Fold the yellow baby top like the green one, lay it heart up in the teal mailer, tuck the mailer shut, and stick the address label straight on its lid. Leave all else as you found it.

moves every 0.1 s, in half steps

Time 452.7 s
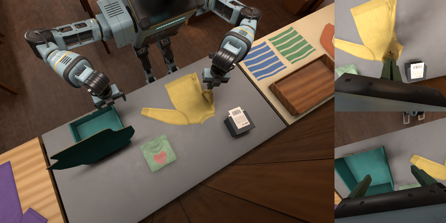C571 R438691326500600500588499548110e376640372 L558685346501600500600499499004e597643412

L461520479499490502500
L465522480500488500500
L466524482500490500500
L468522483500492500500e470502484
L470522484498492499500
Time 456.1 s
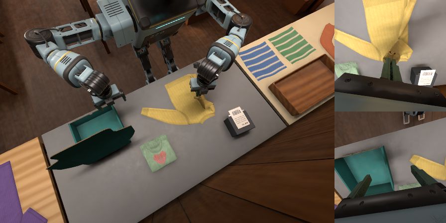C571 R438691326501600500588499548110e376639372 L547693343501600499600500510004e590647407

L525494538502508501500
L527494540502508501500
L530496544502508501500
L532496544500510500500e546496532
L535498547500510500500e546494534
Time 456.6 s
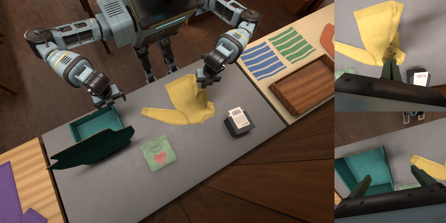C571 R438691326501600500588499548110e376640372 L554692354500600500600500502004e602647414

L537498548502510501500
L539498549502510501500
L540502551502510501500
L542502552501510498500
L544504552501510498500
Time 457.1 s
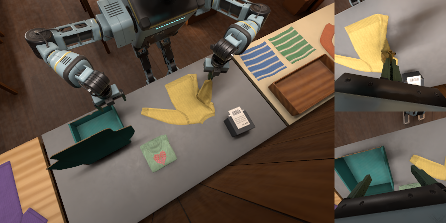C571 R438691326501600500588499548110e376640372 L565692367500600500600500492004e614647425

L546508553502510501500
L546510553502510501500e542506556
L546514553500510500500e538504557
L544514551500510500500
L545516549502510501500
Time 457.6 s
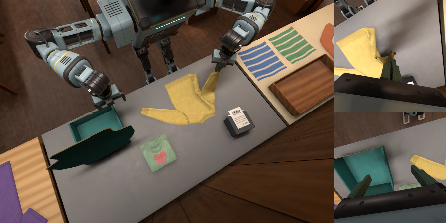C571 R438691326501600500588499548110e376640373 L577695381500600500599500483004e625650440

L544518546502510501500
L541520541500508500500
L540522539500508500500
L539526536501508498500
L537530533501506498500
